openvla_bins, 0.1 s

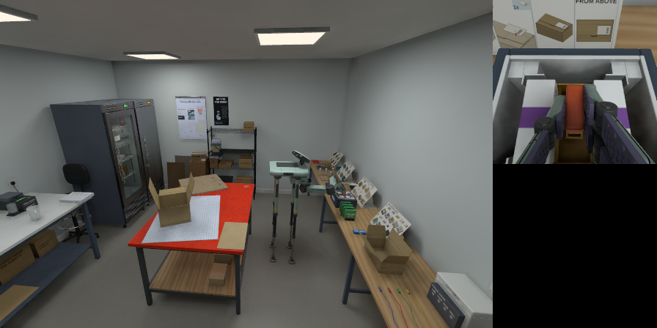R 1247 344 2876, 66 73 18, -11 33 -94, 17. Base. Camera 2255, 0 -94 -33

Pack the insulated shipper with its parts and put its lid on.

128 137 132 128 128 128 18 128 128 128
